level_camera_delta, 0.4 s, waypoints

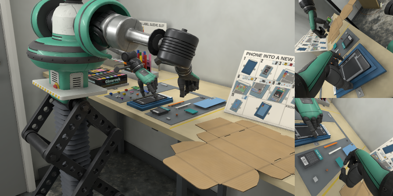R 156 427 1275, 1 100 1, 43 -1 90, 2, tips 17 34 107, 18 60 108, 6 43 75, -10 40 66, -21 39 60. L 7 484 1464, 22 97 12, -64 5 77, 58, tips 15 3 124, 15 -97 125, 6 -44 71, -10 -40 61, -22 -40 56. Base. Camera 522, 0 32 95, 100 1 0

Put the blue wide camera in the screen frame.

R500500500500500500501t500499500i500500500m500500500r501500500l500500500 L472483517498499503478t501485487i500517484m500501503r500500505l500501504 B500500500
